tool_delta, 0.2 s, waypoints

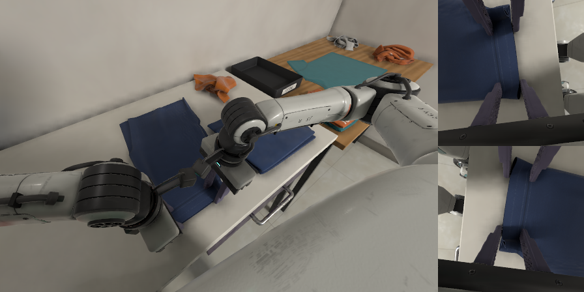R -16 445 226, -22 98 0, -60 -13 79, 39. L -114 444 151, 5 98 21, 61 14 -78, 40. Base. Head -29 49. Camera 1282, 0 75 66, 100 0 0

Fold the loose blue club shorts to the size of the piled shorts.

R499508503495501499494 L499494502505500501494 B500500500 E501500
